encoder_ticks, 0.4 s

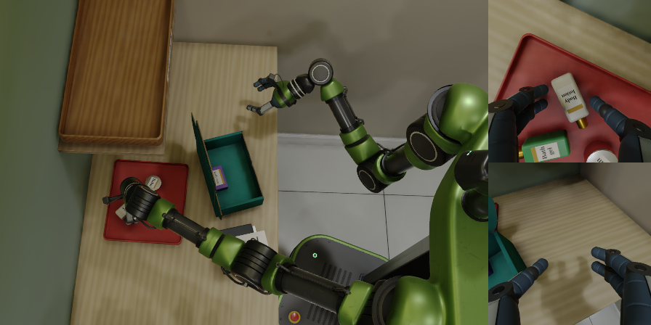R joints 34 3 115 59 -98 58, 561 -358 972, 74 0 -67, 0 -100 0, 62, tips 0 -40 145, 12 39 146, -12 39 146. L joints -9 46 43 22 -52 124, 801 97 876, 20 16 -97, 61 -79 0, 59, tips 0 37 145, 12 -38 146, -12 -39 147. Torso joints 627. Base. Camera 389 442 2468, 8 -36 -93, -93 -35 6
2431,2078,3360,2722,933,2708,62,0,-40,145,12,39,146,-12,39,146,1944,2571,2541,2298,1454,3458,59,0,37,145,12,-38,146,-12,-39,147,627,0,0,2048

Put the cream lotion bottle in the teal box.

2431,2078,3360,2721,933,2708,62,0,-40,145,12,39,147,-12,39,147,1944,2574,2532,2302,1462,3453,53,0,34,145,12,-33,146,-12,-34,147,627,0,0,2048
